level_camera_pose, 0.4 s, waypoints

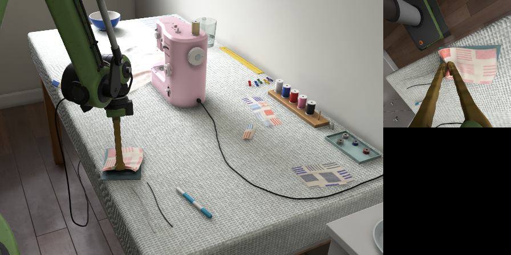R -177 717 981, 5 97 -25, -20 26 95, 1. Camera 753, 1 52 85, 100 -2 0
R456679495505597475480526595001

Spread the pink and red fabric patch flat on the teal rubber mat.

R456679495505597475480526595000
